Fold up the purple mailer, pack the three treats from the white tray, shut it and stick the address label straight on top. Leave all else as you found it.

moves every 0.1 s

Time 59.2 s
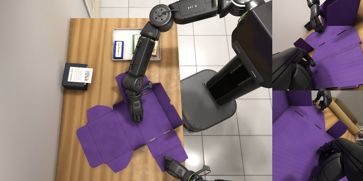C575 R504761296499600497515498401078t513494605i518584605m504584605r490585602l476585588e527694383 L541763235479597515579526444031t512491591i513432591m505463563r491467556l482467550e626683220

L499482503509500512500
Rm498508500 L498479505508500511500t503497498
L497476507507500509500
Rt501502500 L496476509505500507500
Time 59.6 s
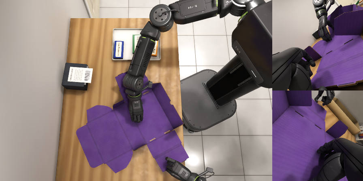C575 R504761296499600498515498401078t513495605i518584605m503584605r490585602l476585588e527694383 L541756235466591524574542448030t513490591i513432591m505463563r491467556l482467550e632686219

L496482508504500505500
hold
hold
hold
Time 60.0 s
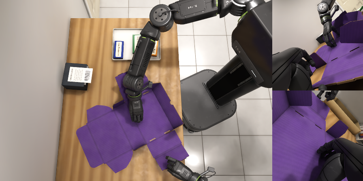C575 R504761296499600498515498401078t513494604i518584605m503585605r490585602l476585588e527694383 L540751237462589527572547449028t514488590i513432591m505463563r491467556l482467550e634685218

Lt501501499
Rm498508501 L498501503500500500500
Lt501502500
hold
L497496505t501501500
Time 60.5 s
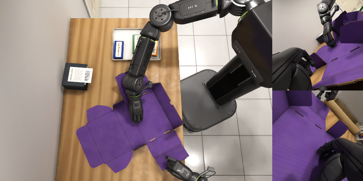C575 R504761296499600498515498401078t513494604i518584605m503585605r490585602l476585588e527694383 L540751237462588527572547449030t513490591i513432591m505463563r491467556l482467550e634685218

L495487509
Rt501502501 L492478515t501500499
L490473519
L487470524
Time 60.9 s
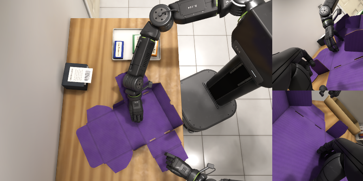C575 R504761296499600498515498401078t513494605i518584605m503585605r490585602l476585588e527694383 L538746241462588527572547449029t514490591i513432591m505463563r491467556l482467550e634682218

L485469527t499501500
L483469533t499501500
L481472537499500499500
L479476541499500498500
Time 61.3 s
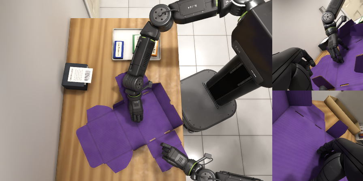C575 R504761296499600498515498401078t513495605i518584605m503585605r490585602l476585588e527694383 L533735252462589526572546449030t513490591i513432591m505463563r491467556l482467550e631676218

Rt501501500 L477482545498500496500
Rt501500500 L477488544497500495500
L478493541496500495500
L483497531497500496500
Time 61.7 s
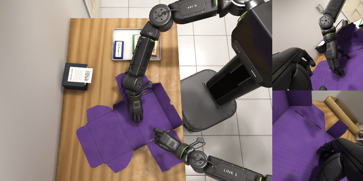C575 R504761296499600498515498401078t513495605i518584605m504585605r490585602l476585588e527694383 L525731266467591523575540447030t513490591i513432591m505463563r491467556l482467550e620667221

Rm498507501
L500499498498500497500
L511497476496500494500
L518487463493500490500
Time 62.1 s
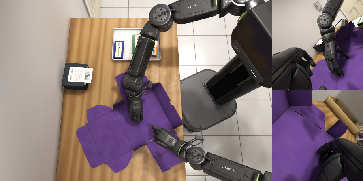C575 R504761296499600498515498401078t513495605i518584605m504585605r490585602l476585588e527694383 L526730265471594520576535446030t513490591i513432591m505463563r491467556l482467550e616663223

Rm498507500 L519473459491500487500
Rt500499500 L515468467491500488500
Rm498507500 L508476480
hold
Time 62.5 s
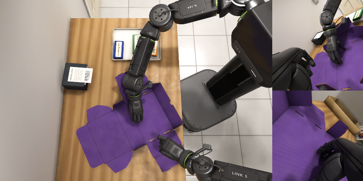C575 R504761296499600498515498401078t513494605i518584605m503585605r490585602l476585588e527694383 L531721255482598512580522444030t513490591i513432591m505463563r491467556l482467550e618647226

L500497496499500498500
hold
Rm498506501
L501503498e502504498
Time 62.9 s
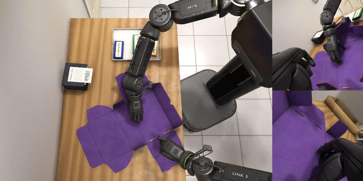C575 R504761296499600498515498401078t513494605i518584605m503585605r490585602l476585588e527694383 L531721255483598512580521444030t513490591i513432591m505463563r491467556l482467550e618645227

L507516490e509519490
Rt500499499 L513531481e517535483
L519543472e523547479
L521548469501499501500e526554480
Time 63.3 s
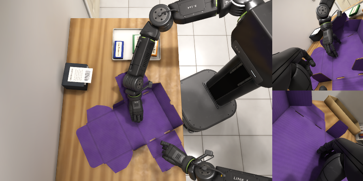C575 R504761296499600498515498401079t513494604i518584605m503585605r490585602l476585588e527694383 L534729250483598512580521443030t513490591i513432591m505463563r491467556l482467550e622654222

L522549467
L521549468
L518549470
Rt500500501 L513549473
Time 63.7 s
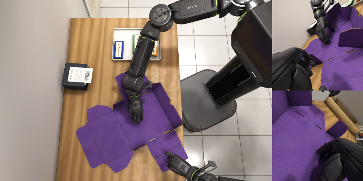C575 R504761296499600497515498401079t512493604i518584605m503585605r490585602l476585588e527695383 L542746239482598513580522444030t513490591i513432591m505463563r491467556l482467550e629669218

Rt500501501 L506548478
L499544483499500499500
L497531490
hold
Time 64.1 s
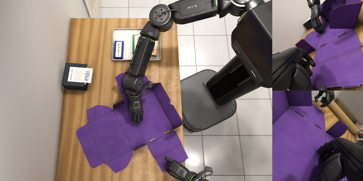C575 R504761296499600497515498401079t513494605i518584605m503585605r490585602l476585588e527695383 L542759233483598512580521444030t513490591i513432591m505463563r491467556l482467550e628680219

hold
hold
L499501500
hold
L499503500
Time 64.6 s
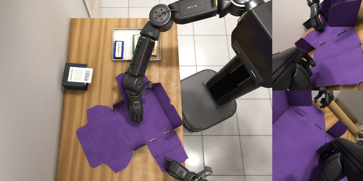C575 R504761296499600498515498401078t512494605i518584605m503585605r490585602l476585588e527694383 L542760233483598512580521444030t513490591i513432591m505463563r491467556l482467550e627681219

L498506500
L498510501
L498512501500499499500
Rt501501500 L498511503
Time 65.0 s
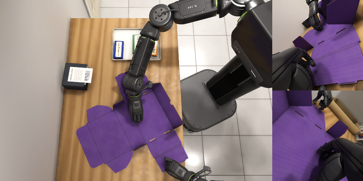C575 R504761296499600498515498401078t513494605i518584605m503585605r490585602l476585588e527694383 L542763234483598512580521444030t513490591i513432591m505463563r491467556l482467550e626682219

L497508504
L496505506500500500500
L496503507
hold
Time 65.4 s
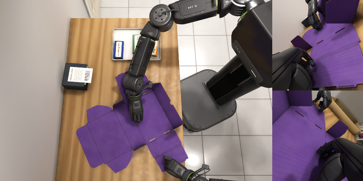C575 R504761296499600498515498401079t512494604i518584605m503585605r490585602l476585588e527694383 L541764235483598511581520445030t512490591i513432591m505463563r491467556l482467550e625683220

L497503504
L498503503
Lt501499500
Lt502499500
hold
Rm499506501 L498502502501500501500
L499499501504500504500t503498500
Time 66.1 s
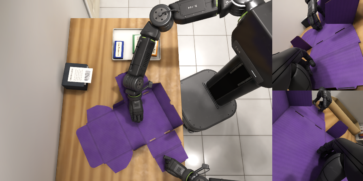C575 R504761296499600498515498401079t512493604i518584605m503585605r490585602l476585588e527695383 L541764235483598511581520444031t512491591i513432591m505463563r491467556l482467550e625683220

L500495500506500508500
Rt501502501 L500490500508500511500
L500486501509500513500
L499482502509500512500
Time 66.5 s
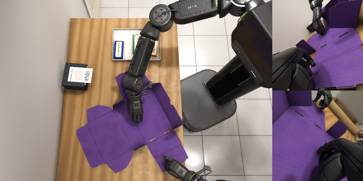C575 R504761296499600497515498401079t513494605i518584605m504585605r490585602l476585588e527695383 L541761235474595518578532446030t513490591i513432591m505463563r491467556l482467550e630687219

L499480503508500511500t502498499
L498477505506500509500
L496475508505500507500
Rt501502500 L494473512503500505500
